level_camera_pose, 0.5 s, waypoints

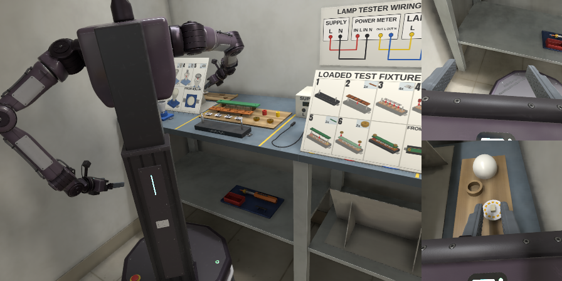R -81 487 1838, -67 57 49, 59 0 81, 26. L -535 695 1163, 40 47 78, 89 0 -46, 110. Base. Camera 1347, -5 42 91, 99 12 0
R480622710433557549559500581026 L366674541540547578589500454110 B500500500

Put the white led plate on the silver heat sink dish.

R476628713434556550560500580026
